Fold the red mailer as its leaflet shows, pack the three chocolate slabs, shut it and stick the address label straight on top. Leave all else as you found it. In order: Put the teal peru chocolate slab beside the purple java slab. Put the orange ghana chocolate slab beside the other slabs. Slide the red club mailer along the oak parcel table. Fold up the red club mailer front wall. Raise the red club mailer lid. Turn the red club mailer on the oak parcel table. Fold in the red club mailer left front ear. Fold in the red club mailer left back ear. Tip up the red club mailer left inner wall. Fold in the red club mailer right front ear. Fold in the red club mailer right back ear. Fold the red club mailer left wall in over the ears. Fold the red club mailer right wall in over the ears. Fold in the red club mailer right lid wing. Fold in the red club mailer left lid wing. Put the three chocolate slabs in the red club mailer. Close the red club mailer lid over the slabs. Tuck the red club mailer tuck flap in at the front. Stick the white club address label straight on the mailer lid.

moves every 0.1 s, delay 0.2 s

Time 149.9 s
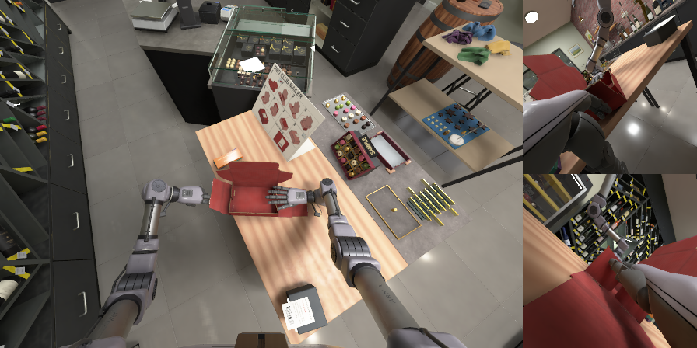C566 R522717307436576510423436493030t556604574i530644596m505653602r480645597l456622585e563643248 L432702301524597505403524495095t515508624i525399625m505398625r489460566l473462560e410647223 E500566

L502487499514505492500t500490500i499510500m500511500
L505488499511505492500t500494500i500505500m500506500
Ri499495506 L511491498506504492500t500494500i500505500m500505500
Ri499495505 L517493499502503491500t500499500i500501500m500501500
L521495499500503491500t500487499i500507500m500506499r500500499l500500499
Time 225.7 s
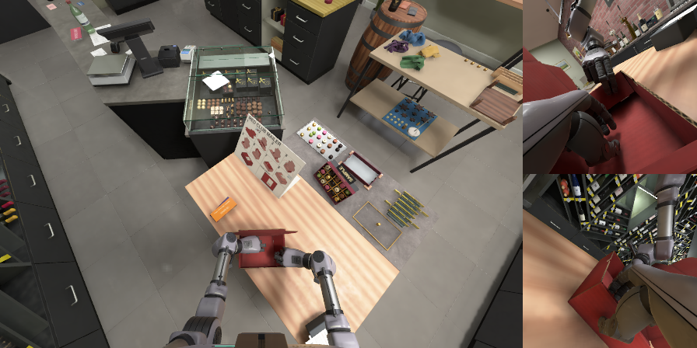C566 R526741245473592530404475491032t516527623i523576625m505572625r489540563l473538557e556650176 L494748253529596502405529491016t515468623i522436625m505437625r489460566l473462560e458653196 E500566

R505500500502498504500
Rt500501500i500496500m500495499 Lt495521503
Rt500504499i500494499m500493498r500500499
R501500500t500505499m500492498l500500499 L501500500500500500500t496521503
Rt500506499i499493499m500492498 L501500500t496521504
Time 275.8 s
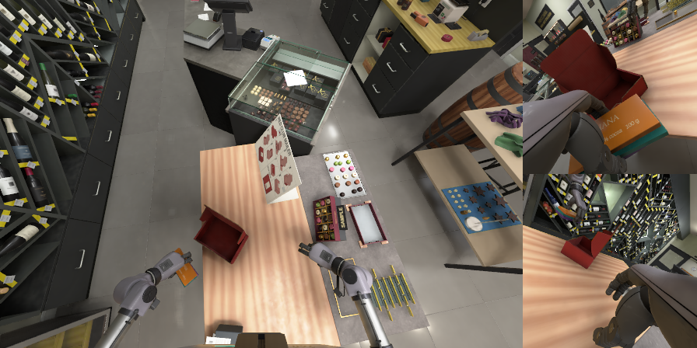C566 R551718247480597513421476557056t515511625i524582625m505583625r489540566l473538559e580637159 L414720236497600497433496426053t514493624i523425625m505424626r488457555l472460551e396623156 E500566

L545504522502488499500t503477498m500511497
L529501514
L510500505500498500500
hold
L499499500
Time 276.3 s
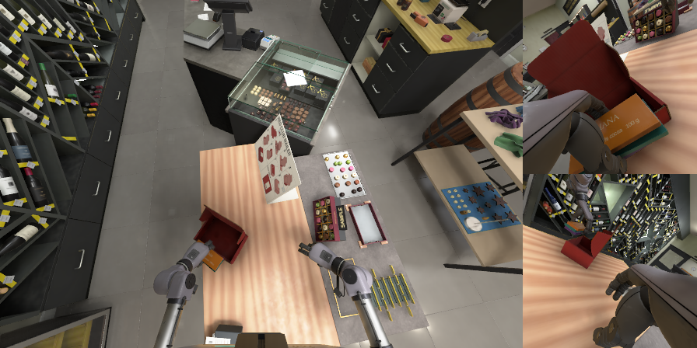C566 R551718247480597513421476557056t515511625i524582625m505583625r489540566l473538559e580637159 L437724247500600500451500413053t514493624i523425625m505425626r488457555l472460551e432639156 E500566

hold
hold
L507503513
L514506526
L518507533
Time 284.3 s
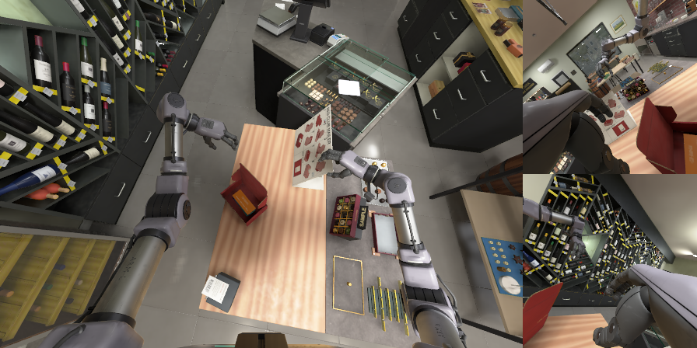C566 R562655325445580525449444565056t515511625i524582625m505583625r489540566l473538559e604638218 L461652347524597499403524509076t515499624i525408626m505408625r489460566l473462560e436619275 E500566

B452491562
B459493553
B467495542
B477497530
B487498517
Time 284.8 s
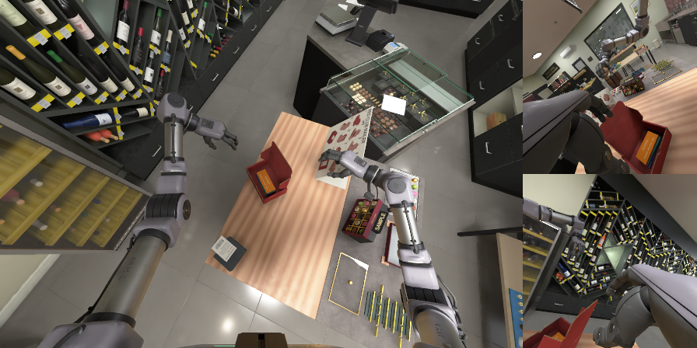C566 R562655325445580525449444565056t515511625i524582625m505583625r489540566l473538559e604638219 L461652347524597499403524508076t515499624i525408626m505408625r489460566l473462560e436619275 E500566

hold
hold
hold
hold
hold
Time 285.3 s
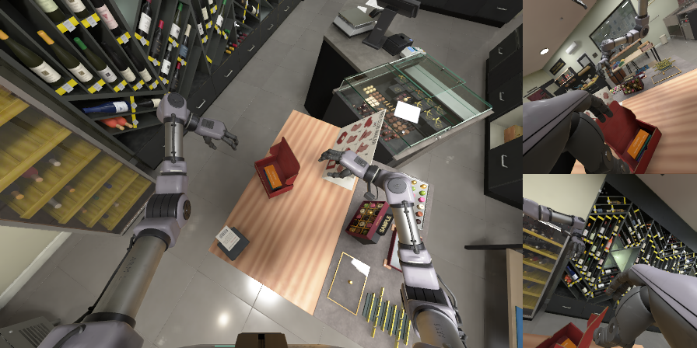C566 R562654325445580525449444565056t515511625i524582625m505583625r489540566l473538559e604638218 L461652347524597499403524509076t515499624i525408626m505408625r489460566l473462560e436619275 E500566

hold
R500502500 L500502500
R500506500e500506500 L500506500e500506500
R500511500e500511500 L500511500e500512500
R500515500e501516500 L500515500e500517500
R500518500e501519500 L500518500e500519500
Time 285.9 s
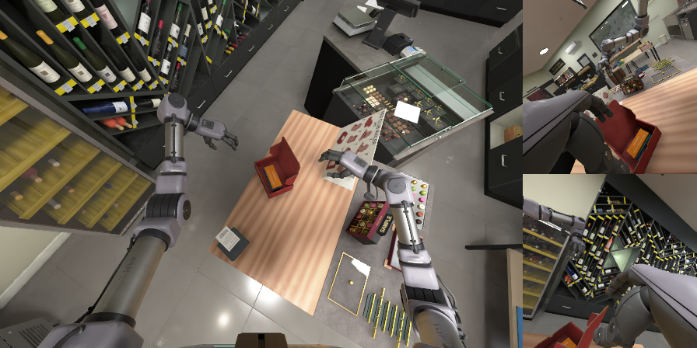C566 R562655325445580525449444565056t515511625i524582625m505583625r489540566l473538559e604637218 L461653347524597498403524509076t515499624i525408626m505408625r489460566l473462560e437618275 E500566

R500523500e499522500 L500523500e500521500
R500527500e498522500 L500527500e500521499
R500524500e498521500 L500524500e500521500
R500521500e500521500 L500521500e500521500
R500519500e501520500 L500519500e500521500
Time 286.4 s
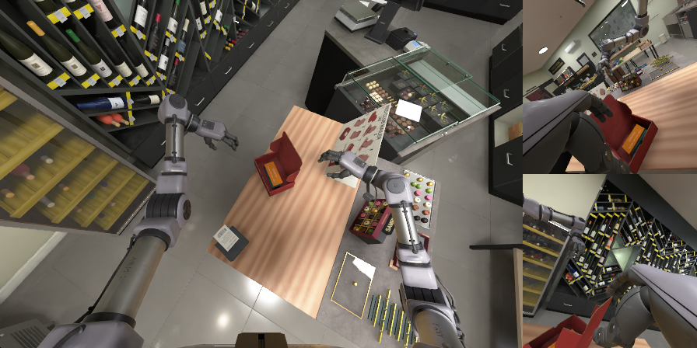C566 R562656325445580525449444565056t515511625i524582625m505583625r489540566l473538559e603637218 L461654347524597498403524509076t515499624i525408626m505408625r489460566l473462560e437618275 E500566

R500521500e500521500 L500521500e500521500
R500522500e500521500 L500522500e500521500
R500520500e500521500 L500520500e500521500
R500520500e500521500 L500520500e500521500
R500521500e500521500 L500521500e500521500
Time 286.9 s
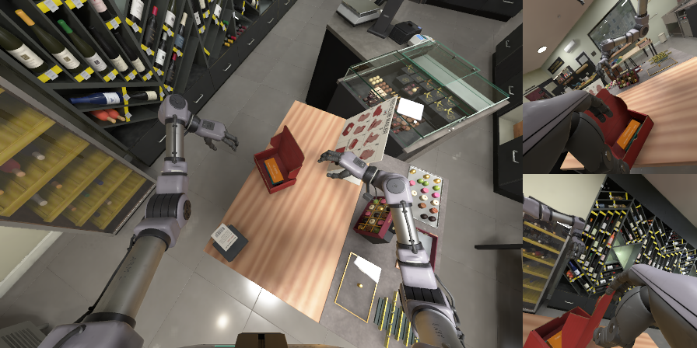C566 R562656325445580525449444565056t515511625i524582625m505583625r489540566l473538559e603637218 L461654347524597498403524509076t515499624i525408626m505408625r489460566l473462560e437618275 E500566

R500522500e500521500 L500521500e500522500
R500521500e500521500 L500521500e500522500
R500521500e500520500 L500521500e500521500
R500520500e500520500 L500520500e500521500
R500520500e501520500 L500520500e500521500
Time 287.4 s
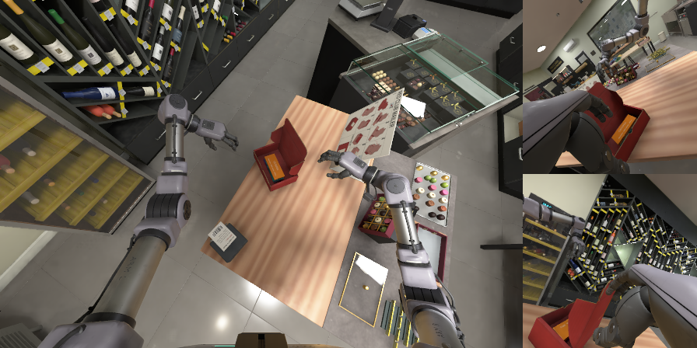C566 R562656325445580525449444565056t515511625i524582625m505583625r489540566l473538559e603637218 L461654347524597498403524509076t515499624i525408626m505408625r489460566l473462560e437618275 E500566

R500521500e500521500 L500522500e500521500
R500521500e500521500 L500522500e500521500
R500520500e501520500 L500520500e500521500
R500520500e500520500 L500520500e500521500
R500521500e500521500 L500521500e500521500
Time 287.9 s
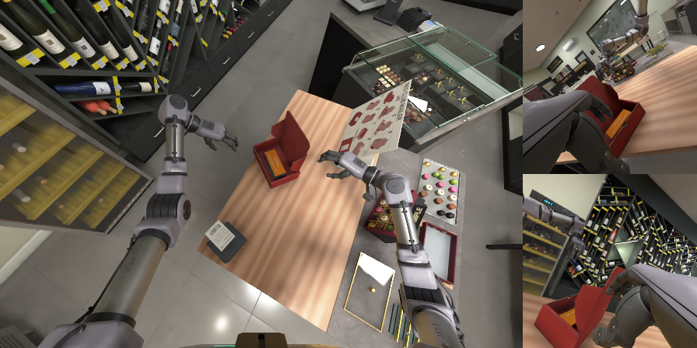C566 R562656325445580525449444565056t515511625i524582625m505583625r489540566l473538559e603637218 L461654347524597498403524509076t515499624i525408626m505408625r489460566l473462560e437618275 E500566

R500521500e500521500 L500521500e500521500
R500519500e501520500 L500519500e500521500
R500516500e502519500 L500516500e500520500
R500512500e502516500 L500512500e500518500
R500508500e502510500 L500507500e500511500
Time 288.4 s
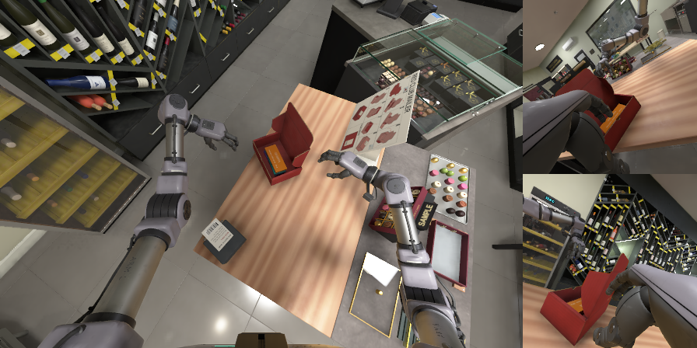C566 R562656325445580525449444565056t515511625i524582625m505583625r489540566l473538559e603637218 L461654347524597498403524509076t515499624i525408626m505408625r489460566l473462560e437618275 E500566

hold
hold
hold
R500501500
hold
Rt501501500i500501500
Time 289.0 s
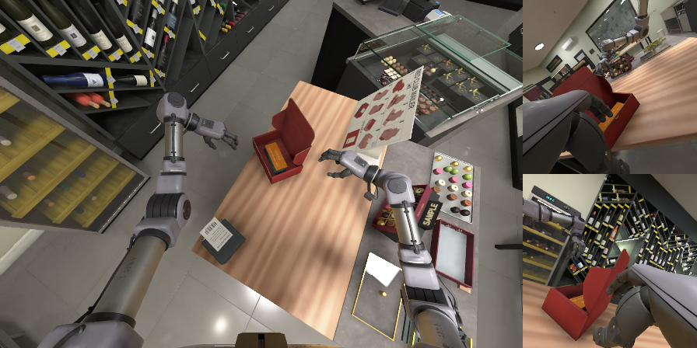C566 R562654325445580525449444565056t515511625i524582625m505583625r489540566l473538559e604638218 L461652347524597498403524509076t515499624i525408626m505408625r489460566l473462560e437619275 E500566

Rt521512500i501512499m500507501r500500502
Rt546535491i503529495m500528501r500500520l500499509
Rt553557474i505546484m500551491r498532550l498512533
R500500500t531570458i505546475m500554483r493584543l490552543
Rt498562458i503527482m500539480r491601511l484578522
Rt485538473i501512489r493575483l485573493
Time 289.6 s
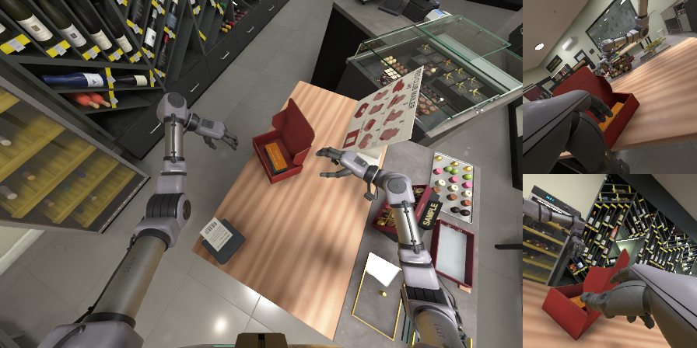C566 R562654325445580525449444565053t568552611i527620617m505621624r489550604l473540581e604638218 L461652347524597498403524509076t515499624i525408626m505408625r489460566l473462560e437619275 E500566

Rt485517489i501505495m500510491r498522488l493533487
Rt493502502i500498502m500491507l498507494
Rt494492511i499491509m500438520r503466517l503487508
Rt488484516i497477518m500396493r507418503l511448511
Rt478480515i497474517m500407450r508405462l516423482
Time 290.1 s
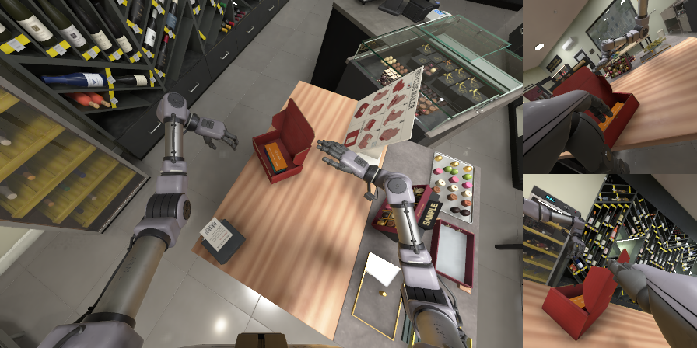C566 R562654325445580525449444565025t558601578i530638602m505644611r481635607l457615592e604638218 L461652347524597498403524509076t515499624i525408626m505408625r489460566l473462560e437619275 E500566

Rt481487508r505434442l513436458
Rt488494502l505471455
Rt495495502l500496475
Rt497496503m500500494r500500494
R499500505t498497502r500502496l500500496 L503504498500500499500
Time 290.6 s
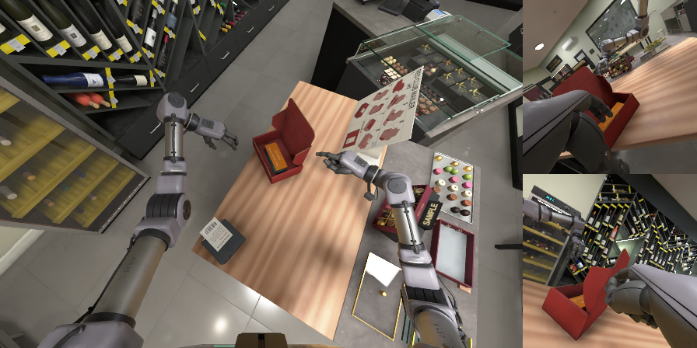C566 R562654325445580525449444565000t535582593i527611621m505540569r489536564l473536560e604638218 L461652347524597498403524509076t515499624i525408626m505408625r489460566l473462560e437619275 E500566

R496501519l500500498 L514517490500499497500
R492501532t500500499 L525529482500498496500
R490501536t500500499 L530533479499497495500
R489500531500501500500 L530533480499497494500
R486500517 L529533480500498494500
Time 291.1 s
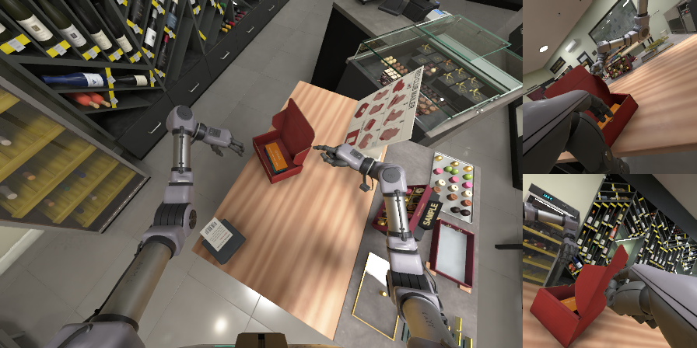C566 R560655335445579525449444565000t533578595i527611621m505540564r489538559l473536554e598640226 L468661342528596499404528507076t515499624i525408626m505408625r489460566l473462560e439626270 E500566

R486500504 L528532480500498495500
R491500498 L525527485499498496500
L521520493500498497500
L517514501
L513510504500500500500
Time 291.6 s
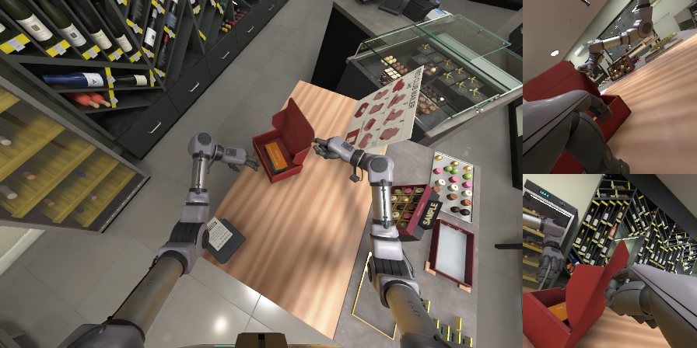C566 R554655341445579526449444565000t533578595i527611621m505540564r489538559l473536554e588642235 L483677333537593499407537502076t515499624i525408626m505408625r489460566l473462560e447637258 E500566

L512508506
L510508505
L507504502
L502501500
L500500500
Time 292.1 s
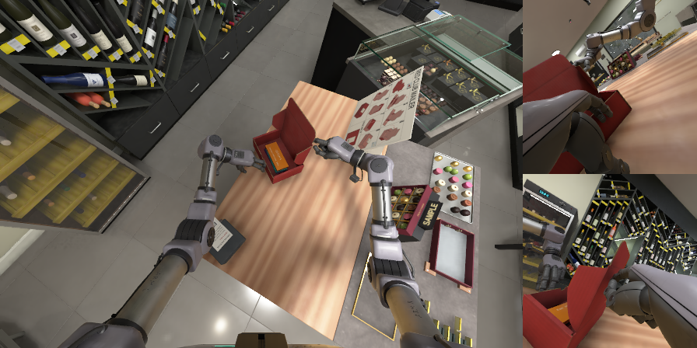C566 R554655341445579526449444565000t533578595i527611621m505540564r489538559l473536554e588642235 L490682334537593499407537502076t515499624i525408626m505408625r489460566l473462560e451635260 E500566

hold
hold
hold
L500500501
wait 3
R491501497
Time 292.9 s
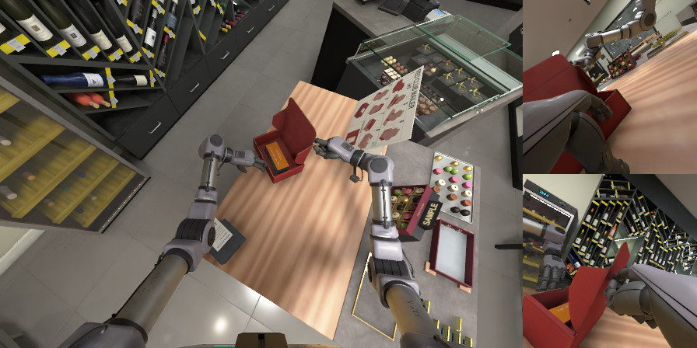C566 R554655341445579526449444565000t533578595i527611621m505540564r489538559l473536554e588642235 L490682335537593499407537502076t515499624i525408626m505408625r489460566l473462560e451635260 E500566

R483501493
R478502490499500499500 Lm500499500
R479502491498500498500 L500500500
R480503491498500497500
R480504491498501496500
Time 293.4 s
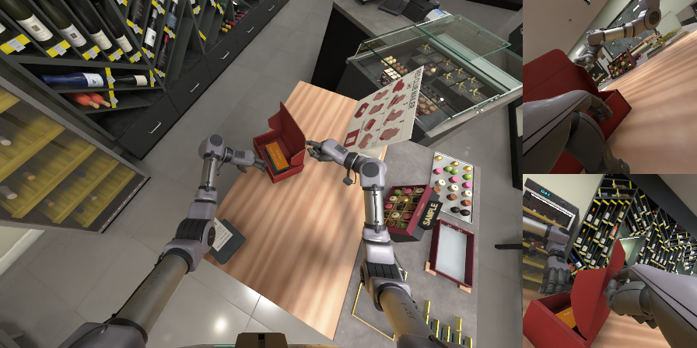C566 R547655338446580525449445566000t533578595i527611621m505540564r489538559l473536554e583645232 L490682335537593499407537502075t515498624i525408626m505408625r489460566l473462560e451635260 E500566

R480506490497501494500i500499501
R481509491498502493500 Lm500498500
R482510492498502493500
R483511491498502493500 L498499499
R485512492499502493500 L486492494m500498500
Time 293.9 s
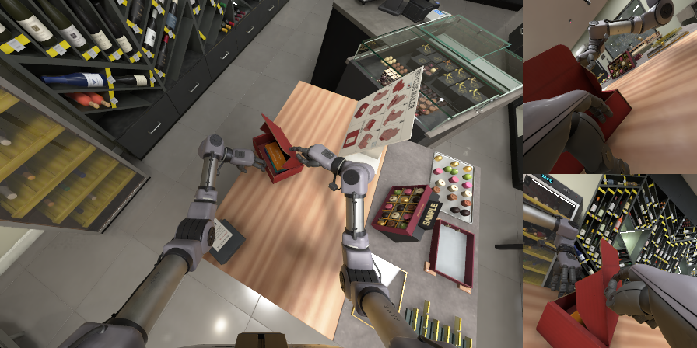C566 R537658333454585524447452569000t533578595i526610622m505540564r489538559l473536554e570650229 L490682335537593499407537502075t515498624i525408626m505408625r489460566l473462560e451634260 E500566

R487512494499501493500i500500499 L472484489
R489512495498501494500 L464478490500501501500
R492511496499501495500 L464473498500502502500m500501500
R494511496499501495500i500497501 L469467512500503505500
R494511497499501495500 L474464523500503507500
